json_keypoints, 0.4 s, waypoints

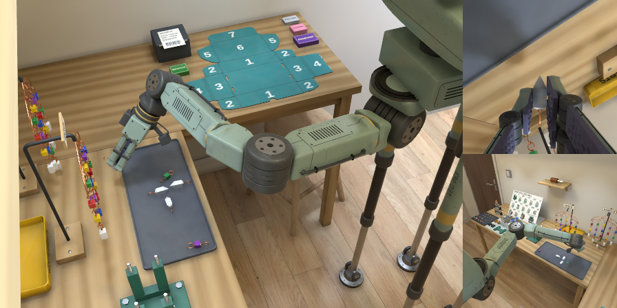R 862 -231 89, 63 5 -78, 39 84 37, 13. Base. Camera 813 714 983, -19 -68 -71, -95 30 -4
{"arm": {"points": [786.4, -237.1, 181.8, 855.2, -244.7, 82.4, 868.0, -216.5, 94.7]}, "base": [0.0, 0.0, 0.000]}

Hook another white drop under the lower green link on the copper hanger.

{"arm": {"points": [759.1, -185.6, 150.4, 869.3, -198.9, 102.6, 869.7, -170.1, 104.2]}, "base": [-0.2, 0.1, 0.000]}
